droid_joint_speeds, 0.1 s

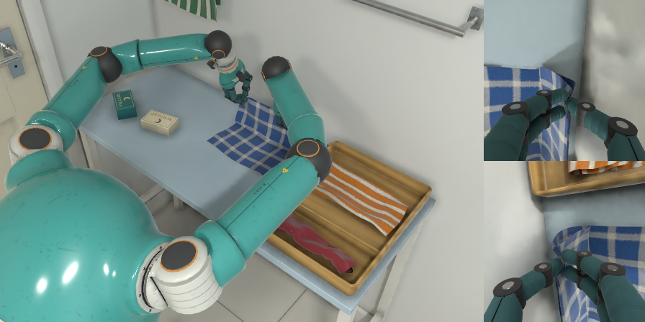R joints 128 36 -77 64 -103 80 58, 709 -21 114, 42 0 -91, -91 1 -42, 0, tips 0 -11 146, 12 4 147, -12 4 147. L joints 118 57 -68 79 -105 82 49, 709 169 115, 42 0 -91, 91 0 42, 0, tips 0 11 145, 12 -4 146, -12 -5 146. Torso joints 310. Base. Camera -204 -614 966, 56 48 -68, 66 -75 1

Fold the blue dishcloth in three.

[-0.07, 0.09, -0.04, 0.30, -0.09, -0.04, 0.16, 1.00, 0.000, 0.000, 0.000, 0.000, 0.000, 0.000, 0.000, 0.000, 0.000, -0.10, 0.08, -0.01, 0.24, -0.06, -0.04, 0.16, 1.00, 0.000, 0.000, 0.000, 0.000, 0.000, 0.000, 0.000, 0.000, 0.000, 0.000, 0.000, 0.000, 0.00]
